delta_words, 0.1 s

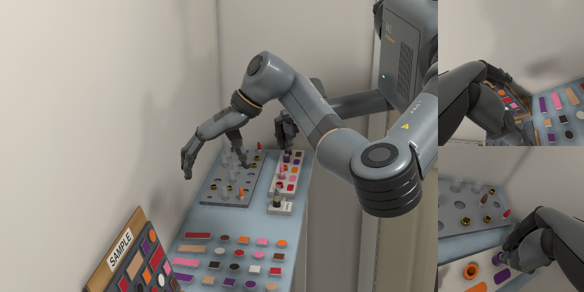R 169 760 1628, 1 100 0, -45 0 89, 1, tips 18 38 123, 24 54 124, 6 56 125, -14 43 57. L -27 547 1093, 0 100 0, 100 0 6, 96, tips 17 13 122, 29 -106 123, 6 -107 125, -18 -107 121. Base. Camera 821, -2 42 91, 100 4 0

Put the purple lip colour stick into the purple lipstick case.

R down 5 close 1t500507498i500497499m500494497r500500500 L near 1 B500500500
